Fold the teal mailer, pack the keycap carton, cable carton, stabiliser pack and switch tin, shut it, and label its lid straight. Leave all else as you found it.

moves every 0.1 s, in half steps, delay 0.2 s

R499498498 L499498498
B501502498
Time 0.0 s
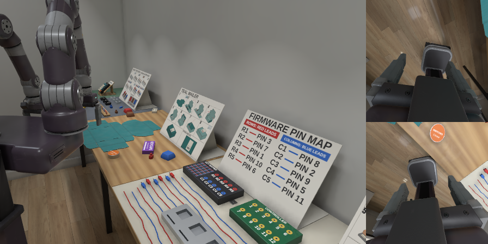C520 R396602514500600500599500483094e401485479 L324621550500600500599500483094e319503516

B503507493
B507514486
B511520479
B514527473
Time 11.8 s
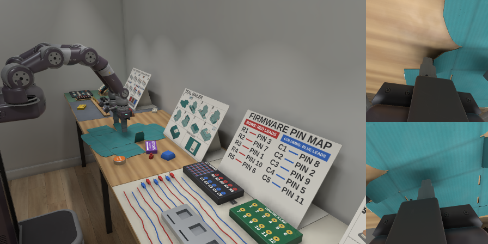C520 R416643603501600500548500412000e381530572 L397642639500600500548500413000e351530627

R444476436 L418474486
R434496425 L402496483
R438504417 L398504489
R443514415 L398512495
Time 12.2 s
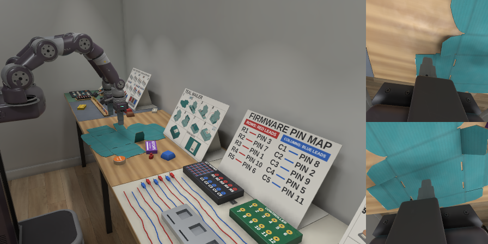C520 R409633592501600500548500412000e378517565 L384632639501600500548500413000e344517627

R449518413 L399518501
R451520413 L400520503
R453522412 L401522505
R455534418 L406532503
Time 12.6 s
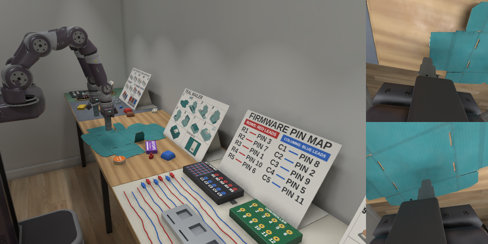C520 R397636574501600500548500412000e377513558 L362635639501600500548500413000e337513630

R458546429e535530485 L416544502e494514514
R473550454e537540499 L448548500
R488544481e518526498 L477548499e522544524
R494526496 L493536498
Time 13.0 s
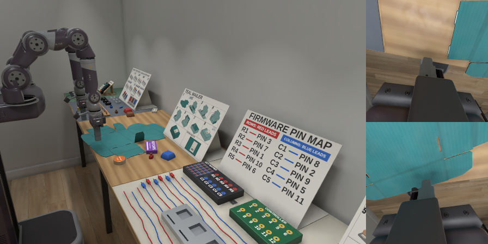C520 R388644557500600500548500412000e384519554 L343643639500600500549500413000e335519636

L497524499
L497518499
R499498498 L497514499
R500508500
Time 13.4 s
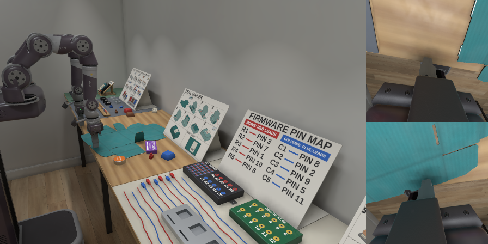C520 R387649556500600500548500412000e384522554 L341651639500600500549500413000e339525638

R500518500
R500520500
R497514499
R500510500
